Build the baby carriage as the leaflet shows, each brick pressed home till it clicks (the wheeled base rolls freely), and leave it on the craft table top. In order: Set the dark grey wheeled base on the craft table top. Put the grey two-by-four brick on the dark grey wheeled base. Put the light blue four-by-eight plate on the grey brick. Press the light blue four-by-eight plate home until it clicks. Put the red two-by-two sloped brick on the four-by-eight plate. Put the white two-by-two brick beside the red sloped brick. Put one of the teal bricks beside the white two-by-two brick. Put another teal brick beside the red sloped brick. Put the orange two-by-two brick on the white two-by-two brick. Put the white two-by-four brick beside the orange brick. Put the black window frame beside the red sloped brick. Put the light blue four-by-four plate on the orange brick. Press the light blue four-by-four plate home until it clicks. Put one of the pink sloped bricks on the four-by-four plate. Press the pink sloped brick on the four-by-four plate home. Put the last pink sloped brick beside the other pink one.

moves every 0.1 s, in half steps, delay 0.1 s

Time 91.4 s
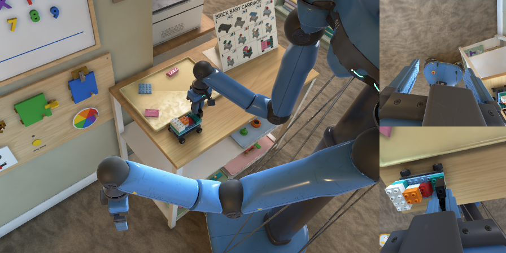C553 R529762472500600500578500563015e601719440 L468726342500600500485500599094e544692339

R502508500
R500508500
R498506500
R500504500
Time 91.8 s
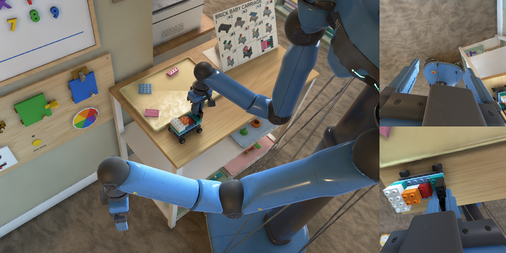C553 R530763472500600500578500562015e602719440 L468726342500600500485500599094e544692339

hold
hold
hold
hold
R498500500498500498500
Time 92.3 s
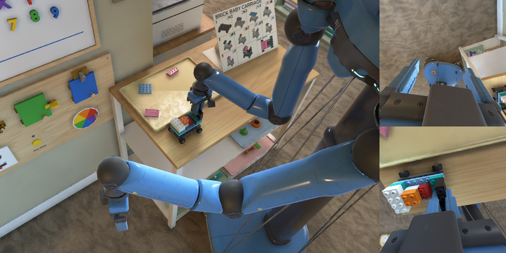C553 R530764472500600500578500562015e602719440 L468726342500600500485500599094e544692339

R498502500
R500504500500500500500
R502504500
R502504500
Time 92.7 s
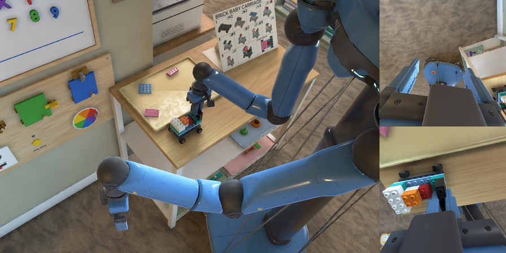C553 R529764472500600500578500562015e601719440 L468726342500600500485500599094e544692339

hold
hold
hold
hold
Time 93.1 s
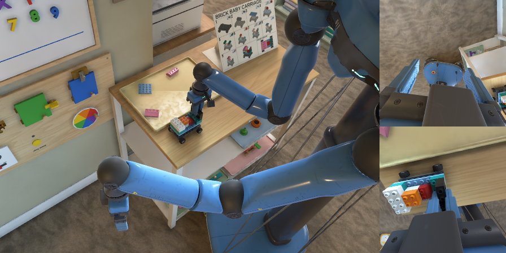C553 R529764472500600500578500562015e601719440 L468726342500600500485500599094e544692339

R502502500
R502496500
R502492500
hold
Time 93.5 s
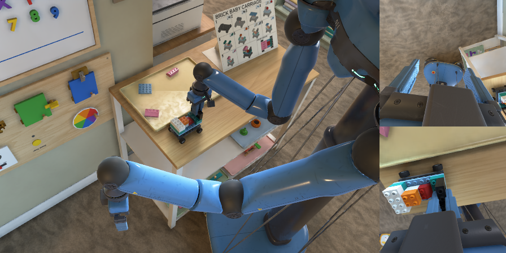C553 R529764472500600500578500562015e601719440 L468726342500600500485500599094e544692339

R500496500
hold
hold
R500500500498500502500
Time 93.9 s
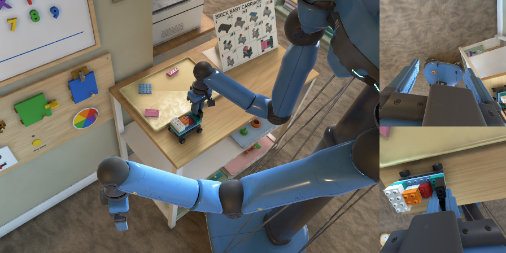C553 R529763472500600500578500562015e601719440 L468726342500600500485500599094e544692339

R500502500498502504500
R502504500
R502504500
R500504500
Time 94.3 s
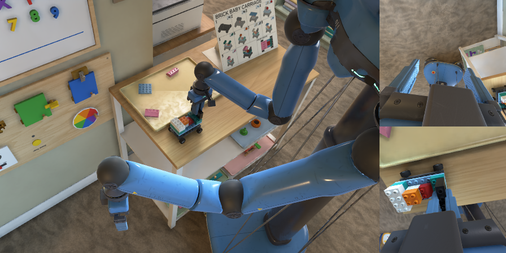C553 R530763472498600499579502561015e602719439 L468726342500600500485500599094e544692339

R500504500
R500504500
hold
hold
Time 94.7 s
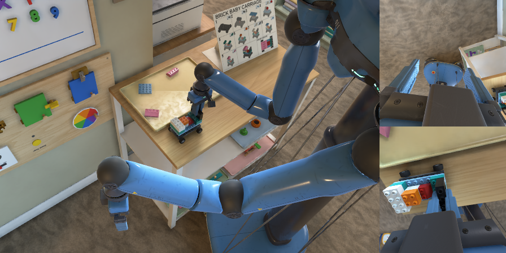C553 R529764472498600499579502561015e602719439 L468726342500600500485500599094e544692339

R502510500
R502516500
R502514500498500498500
R502512500
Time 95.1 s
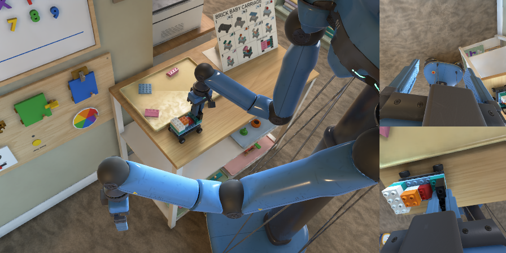C553 R530765472498600499579502561015e602719439 L468726342500600500485500599094e544692339

hold
hold
R500506500500500500500
R500502500500500500513
hold
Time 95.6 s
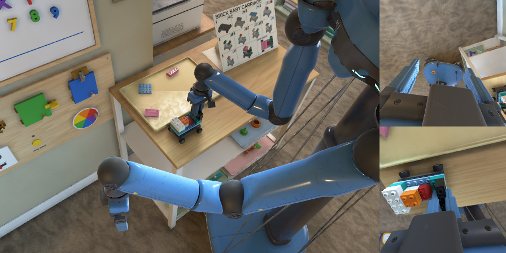C553 R530765472498600499579502561015e602719439 L469726342500600500485500599094e544692339

hold
hold
hold
hold
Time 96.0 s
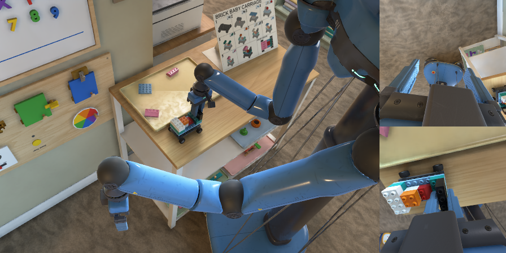C553 R529765472498600499579502561021e602719439 L468726342500600500485500599094e544692339

R502494500
R502464500
R494438505500498500540
R466446527502484500540
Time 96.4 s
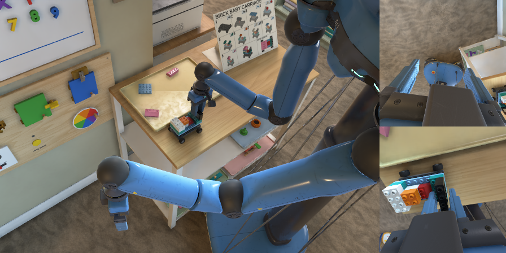C553 R530762472498600498579502561028e602719439 L468726342500600500485500599094e544692339

R437468554502470498538
R418480570500464498500
R410484576500460500500
R410488576500458500500
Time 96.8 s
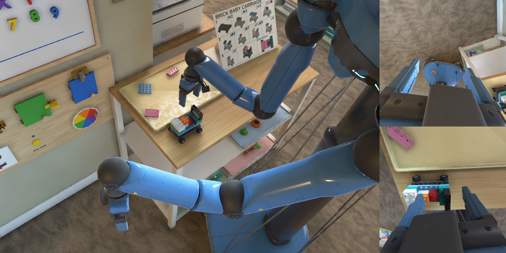C553 R520754480499600499569502573077e586719447 L469726342500600500485500599094e544692339

R410490576502458500500
R410492576502458500500
R410496576502458500500
R411498578502458502500
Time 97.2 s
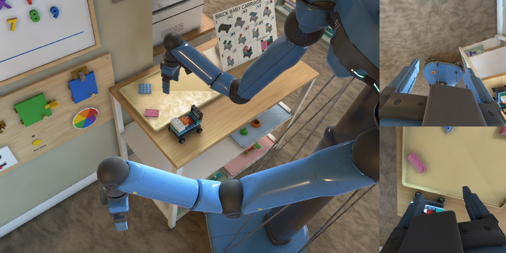C553 R500751497500600499542501591079e564713461 L468726342500600500485500599094e544692339

R409498578500460502500
R414500572500462502500
R423498565502464502500
R438498552504472502500
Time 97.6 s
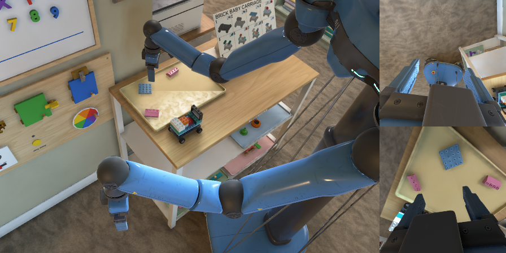C553 R480751513501600498512502599079e545700474 L468726342500600500485500599094e544692339

R455498538502480502500
R476500520502488502500
hold
hold
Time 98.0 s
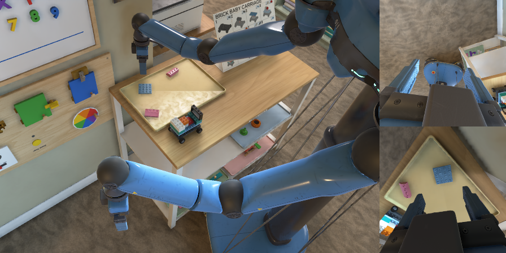C553 R467751524501600499492501600079e534687481 L468726342500600500485500599094e544692339

hold
R500502498 L500502500
R500514500e500512500 L500514500e500512500
R500528500e500528500 L500528500e500530500
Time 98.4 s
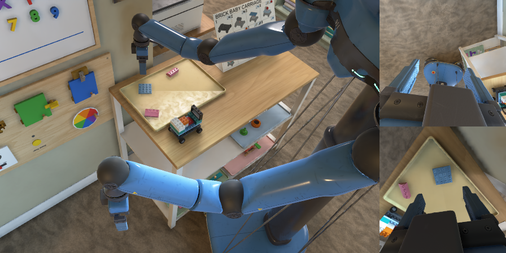C553 R467751524500600500491500600079e534688481 L468726342500600500485500599094e544692339

R500540500e500540500 L500540500e500540500
R500550500e500540500 L500548500e502544500
R500548500e500538502 L500548500e502542500
R500540500e500538500 L500542500e500540500
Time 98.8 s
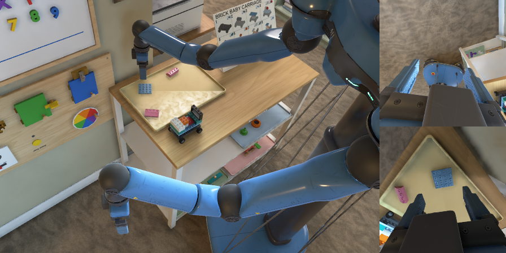C553 R467760524500600500491500600079e534695481 L468735342500600500485500599094e545700339

R502536500e500538500 L500536500e500540500
R502538500e500538500 L502536500e500540500
R500536500e500538500 L502536500e500540500
R500536500e500538500 L500538500e500540500
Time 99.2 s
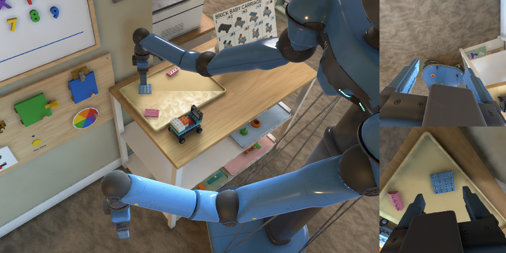C553 R467769524500600500491500600079e534704481 L468744342500600500485500599094e545709339

R500536500e500538500 L500538500e500538500
R500536500e500538500 L500536500e500538500
R500534500e500540500 L500532500e498538500
R500524500e500540500 L500524500e496536500
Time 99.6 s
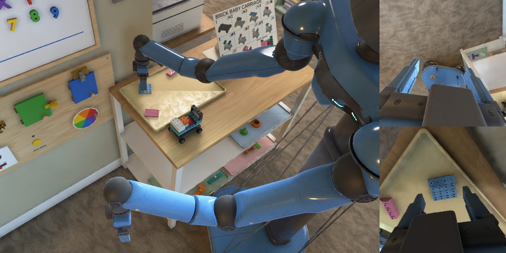C553 R467777524500600500491500600079e534712481 L468753342500600500485500599094e545717339

R502512500e500524500 L500512500
hold
hold
hold
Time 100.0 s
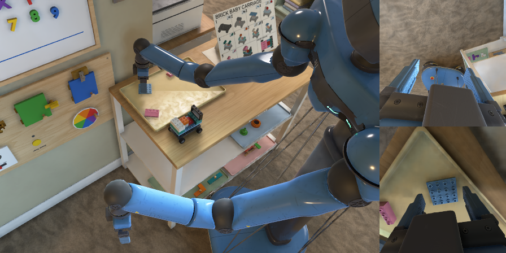C553 R467781524500600500491500600079e535718481 L468756342500600500485500599094e544722339

hold
R500516498
R500532498
R500530500
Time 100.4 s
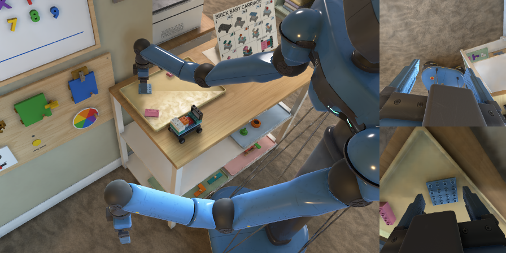C553 R467781524500600500492500600079e535717481 L468756342500600500485500599094e544722339

R500518500
R500508500
hold
hold
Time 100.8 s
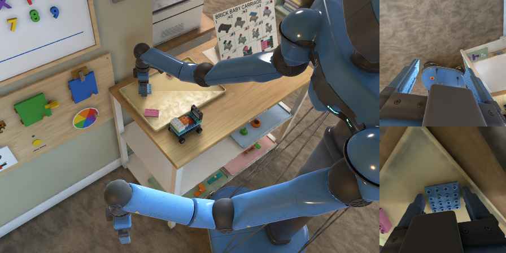C553 R467787524500600500492500600079e534717481 L468756342500600500485500599094e544722339

R500500500500500500460
R500500500500500500460
R500498500500500500460
hold
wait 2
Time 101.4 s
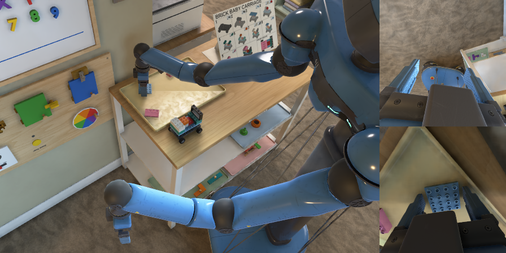C553 R467787524500600500491500600079e534716481 L468756342500600500485500599094e544722339

hold
R500500500500500500460
R502500500500500500490
R502500500500500500490
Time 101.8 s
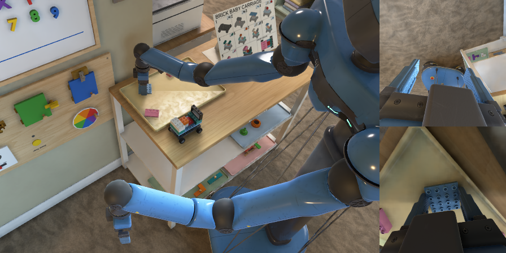C553 R467787524500600500492500600063e534716481 L468756342500600500485500599094e544722339

R500500500500500500490
R500494500
R500490500
R500492500
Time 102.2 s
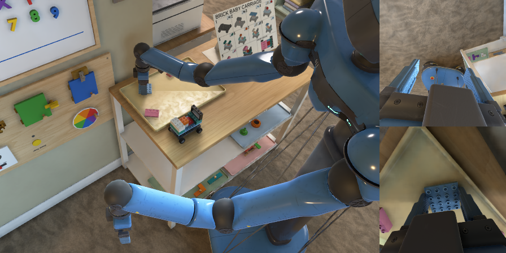C553 R467786524500600500491500600063e534717481 L468756342500600500485500599094e544722339

hold
hold
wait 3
R500496500 L502496498
R500484500e500486500 L502484498e500486500
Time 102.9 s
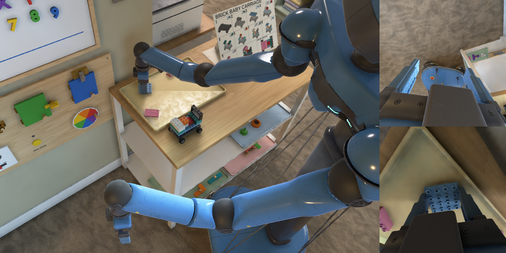C553 R467786524500600500491500600063e534717481 L468756342500600500485500599094e544722339

R502468500e500468500 L500468500e500468500
R502454500e500458500 L500454500e500456500
R502448500e502458500 L502448500e498456500
R500450500e500460500 L502450500e498456500
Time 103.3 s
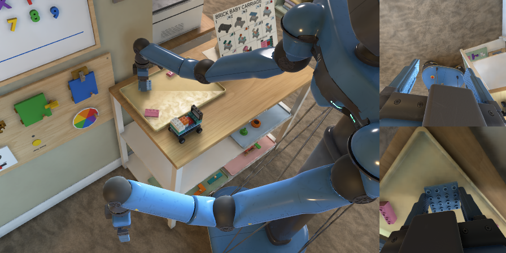C553 R467780524500600500491500600063e534711481 L468751342500600500485500599094e544716339

R500456500e500460500 L500456500e498458500
R500460500e500460500 L500460500e500460500
R500460500e500460500 L500460500e500460500
R500460500e500460500 L500460500e500460500
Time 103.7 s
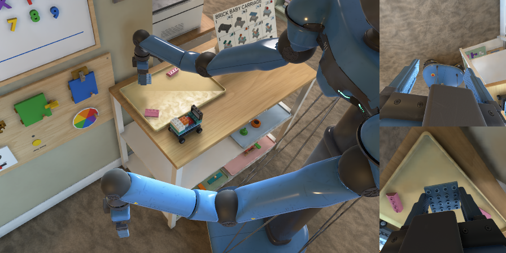C553 R467769524500600500491500600063e534702481 L468739342500600500485500599094e544707339

R502462500e500460500 L500462500e500462500
R502470500e500458502 L502470500e504464500
R500484500e498470502 L502486500e504476500
R500496500
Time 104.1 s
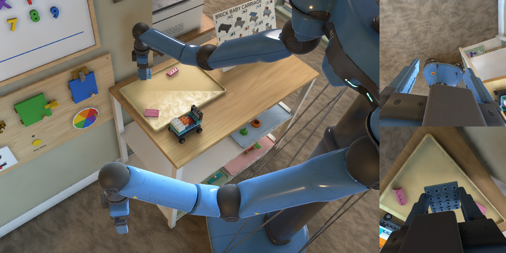C553 R467761524500600500491500600063e534693481 L468731342500600500485500599094e544698339

hold
hold
hold
R516498474500492500500
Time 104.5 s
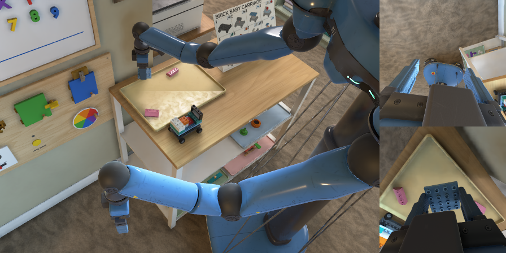C553 R467761524500600500491500600063e534692481 L468731342500600500485500599094e544697339

R533496447500484500500
R550498425500480500500
R556498413498476500500
R560500406498474498500
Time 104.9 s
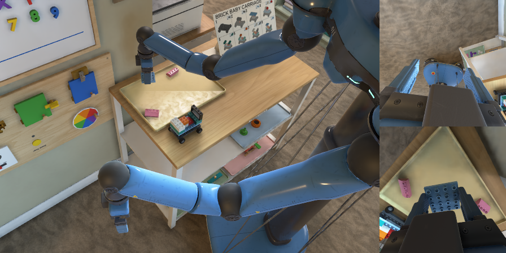C553 R472760517500600500484500599063e543703473 L468731342500600500485500599094e544697339

R560498406500474498500
R560500408500474500500
R562500406498474498500
R562498406498474498500
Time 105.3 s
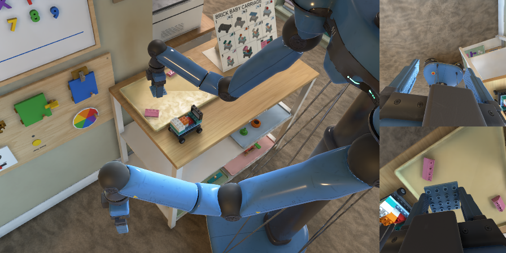C553 R486760494499600501463499593063e558716460 L468731342500600500485500599094e544697339

R558498408500474500500
R555500415500476500500
R549500423498478498500
R541500438498482498500
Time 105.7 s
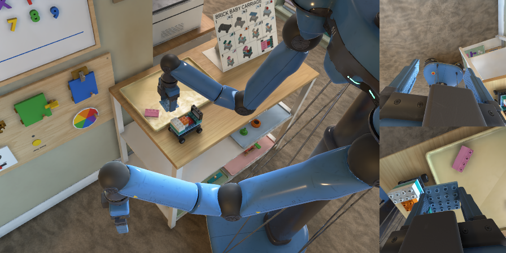C553 R499759474499600501446499584063e573722450 L468731342500600500485500599094e544697339

R530500455498488498500
R516500476500494500500
R505500491500498500500
hold
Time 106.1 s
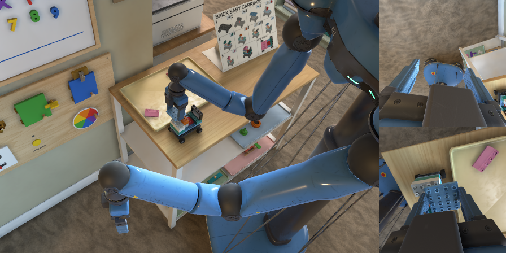C553 R506759464500600500438500578063e580724447 L468731342500600500485500599094e544697339

hold
R513504485
R523510468
R525510468500502500500
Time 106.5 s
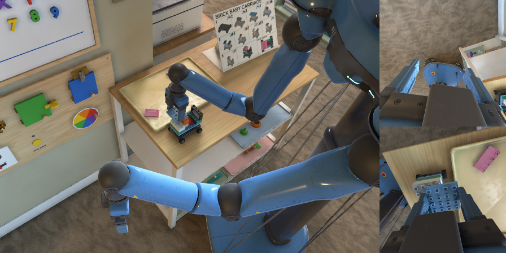C553 R507760463500600500438500578063e582724446 L468731342500600500485500599094e544697339

R520508476
R511508487
R502508496
hold
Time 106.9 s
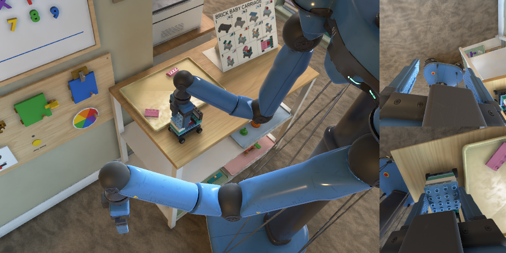C553 R511762458500600500438500579063e587724445 L469731342500600500485500599094e544697339

hold
hold
hold
hold
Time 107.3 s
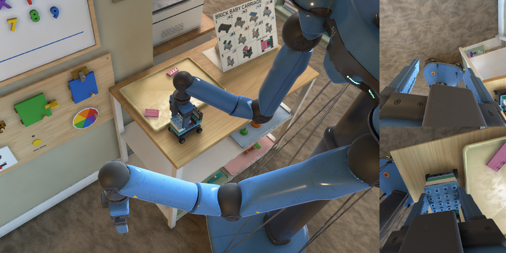C553 R511763458501600500438500579063e587724445 L468731342500600500485500599094e544697339

hold
R502500500
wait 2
R500502500
R500504500
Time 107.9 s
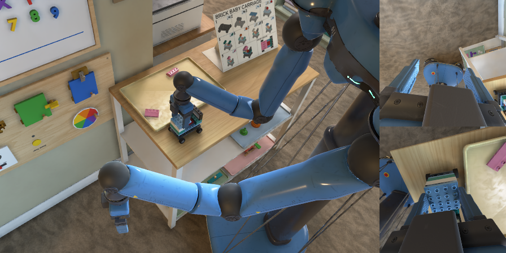C553 R511763457500600500438500579063e587724445 L468731342500600500485500599094e544697339

R500508500
R502510500
R502510500
hold
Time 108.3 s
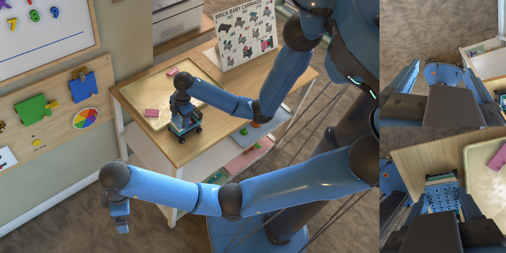C553 R511763457500600500438500579063e587724445 L469731342500600500485500599094e544697339

hold
hold
hold
hold
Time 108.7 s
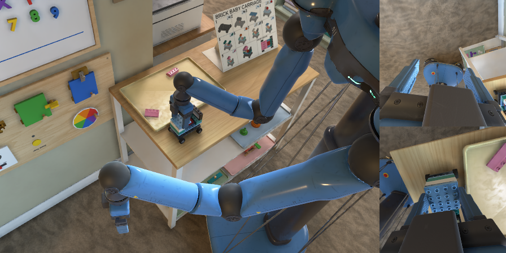C553 R511763457500600500438500579063e587724444 L469731342500600500485500599094e544697339

R502506500
R502502500500500500513
hold
hold
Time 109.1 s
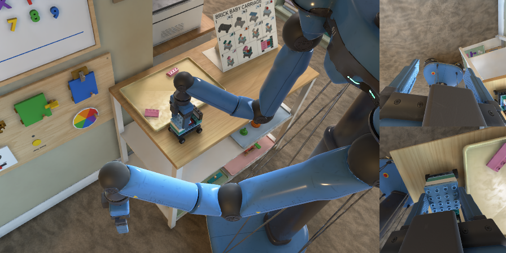C553 R511763457500600500438500579063e588724444 L468731342500600500485500599094e544697339

hold
hold
hold
R500496500
R500486500
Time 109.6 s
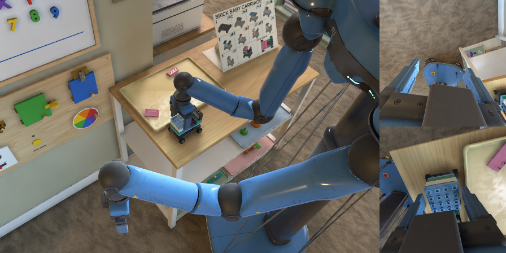C553 R511764457500600500438500579076e588724444 L468731342500600500485500599094e544697339

R500476500
R500482500
hold
hold
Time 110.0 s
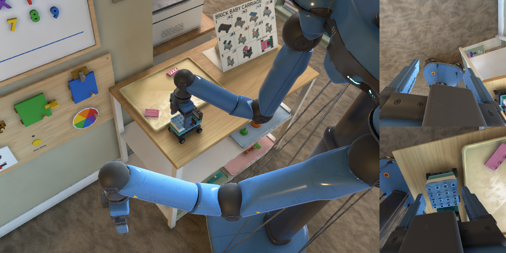C553 R511760457500600500438500579076e587724445 L468731342500600500485500599094e544697339

R500500500500500500462
hold
hold
hold
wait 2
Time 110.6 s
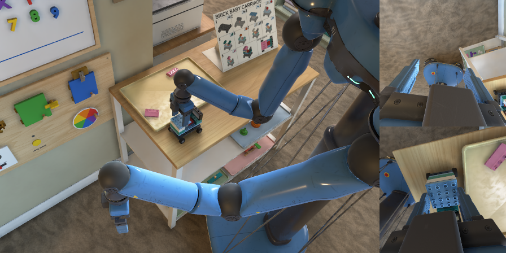C553 R511760457500600500438500579058e587724445 L468731342500600500485500599094e544697339

R500502500
R500510500
R502518500
R502520500500500498500
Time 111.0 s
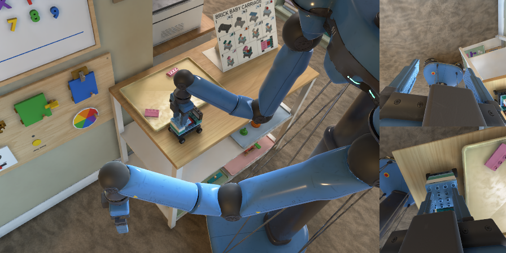C553 R511761457500600500438500579038e587724445 L468731342500600500485500599094e544697339

R502526502500500496500
R504530502
R504534502499500494500
R504536500
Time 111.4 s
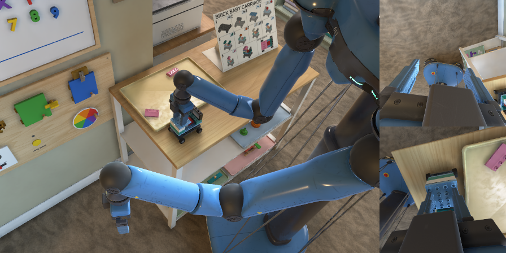C553 R511761457500600500438500579038e586724445 L469731341500600500485500599094e544697339

R502530500
hold
hold
R504516502498500500500
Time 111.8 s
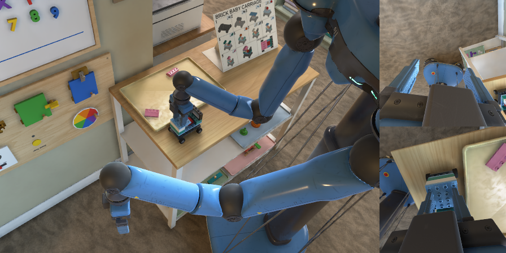C553 R511762457501600501438500579038e586724445 L469731341500600500485500599094e544697339

R500502504498498502500
R489486511500490500500
R474472524500480500538
R454476546500462500500
